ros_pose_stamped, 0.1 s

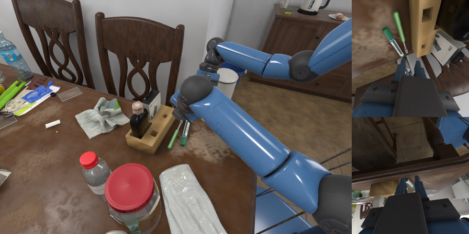R 529 -251 57, -1 58 -81, -100 -2 -1, 25. L 561 -84 121, 28 -47 -84, 87 -26 43, 26. Base. Camera 431 338 558, 23 -65 -72, -93 -37 3
right_pose: {position: {x: 0.5292, y: -0.2513, z: 0.0572}, orientation: {x: -0.681, y: 0.665, z: 0.217, w: 0.216}}
right_gripper: {position: 0.0245}
left_pose: {position: {x: 0.5609, y: -0.0840, z: 0.1209}, orientation: {x: 0.792, y: 0.541, z: -0.016, w: 0.283}}
left_gripper: {position: 0.0256}
base: {forward: 0.0000, left: 0.0000, turn_left: 0.000}

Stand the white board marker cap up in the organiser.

right_pose: {position: {x: 0.5292, y: -0.2513, z: 0.0572}, orientation: {x: -0.681, y: 0.665, z: 0.216, w: 0.216}}
left_pose: {position: {x: 0.5496, y: -0.0776, z: 0.1151}, orientation: {x: 0.717, y: 0.621, z: -0.110, w: 0.297}}
base: {forward: 0.0000, left: 0.0001, turn_left: 0.000}
